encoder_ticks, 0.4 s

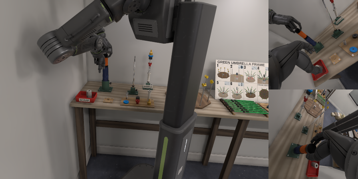R joints 94 8 -135 55 131 -81 -164, 552 -131 269, 21 7 -98, -94 -28 -22, 38, tips 13 14 104, 20 65 105, 5 65 106, -9 34 55, -18 33 50. L joints 39 42 -72 119 38 -56 20, 402 42 231, 0 0 -100, -59 81 0, 60, tips 13 -3 104, 20 -75 105, 6 -75 105, -9 -33 56, -18 -33 50. Torso joints 925. Base. Camera -380 720 545, 56 -73 -39, -77 -63 6
3120,2139,509,2675,3539,1129,181,38,13,14,104,20,65,105,5,65,106,-9,34,55,-18,33,50,2496,2524,1231,3405,2475,1407,2277,60,13,-3,104,20,-75,105,6,-75,105,-9,-33,56,-18,-33,50,925,0,0,2048

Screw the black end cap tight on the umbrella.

3120,2142,510,2674,3542,1130,199,29,13,19,104,20,60,106,5,59,106,-9,34,55,-18,33,50,2496,2524,1231,3405,2475,1406,2277,60,13,-3,104,20,-75,105,6,-75,105,-9,-33,56,-18,-33,50,925,0,0,2048
